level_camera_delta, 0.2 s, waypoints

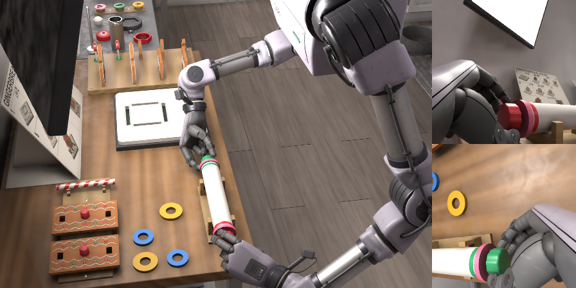R -23 1010 1242, 56 29 -78, -55 83 -8, 34, tips 16 22 124, 23 71 125, 5 71 126, -12 43 56, -28 40 51. L 28 1011 953, -48 37 80, 72 68 12, 35, tips 15 -22 124, 23 -72 125, 5 -72 126, -12 -43 55, -28 -40 51. Base. Camera 1926, 0 61 79, 100 0 0

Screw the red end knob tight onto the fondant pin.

R502499500489500562509t499495501i500504500m500504500r500499501l500500500 L499499501509500439508t500504500i500496500m500496500r500500500l500501501 B500500500
